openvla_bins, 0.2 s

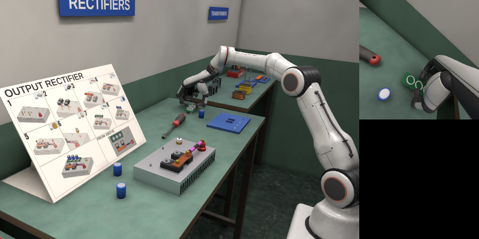R 59 -59 1458, -6 93 36, -93 -18 32, 20, tips 24 37 155, 24 96 156, 9 62 105, -14 57 94, -30 55 85. Base. Camera 476, 6 -93 -36

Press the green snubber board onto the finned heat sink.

128 130 129 128 128 128 38 128 128 128 128 128 128 128 128 128 128 128 128 128 128 128 128 128 128
